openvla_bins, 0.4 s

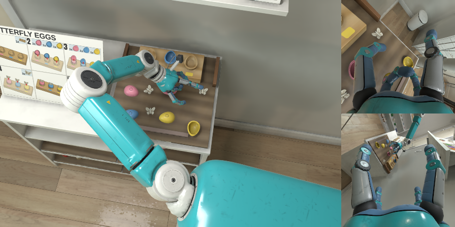R 539 -54 946, -95 -4 32, 4 -100 1, 126, tips 0 -73 123, 72 0 123, 0 72 123, -72 0 123. L 52 -80 1224, 69 39 61, 71 -16 -69, 45, tips 0 76 123, 41 0 124, 0 17 79, -41 0 123. Base. Camera 1221, 1 -40 -92

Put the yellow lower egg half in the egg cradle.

128 128 128 128 128 128 255 128 128 128 128 128 128 128 128 128 128 128 128 144 190 123 127 162 204 92 128 128 128 128 128 128 128 128 128 128 128 128 128 128 128
